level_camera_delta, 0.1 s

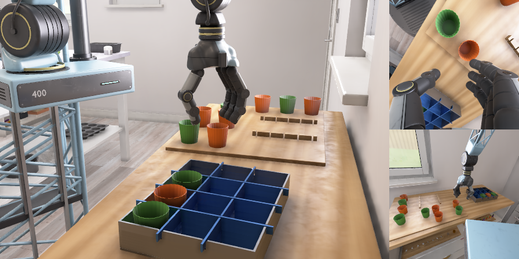R 43 243 927, 2 100 1, 93 -2 37, 65, tips 0 -45 176, 30 43 178, 0 43 178, -30 42 178. Camera 356, 0 29 96, 100 0 0

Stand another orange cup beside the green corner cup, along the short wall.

R510501545501500500501t500500500i500499500m500500500
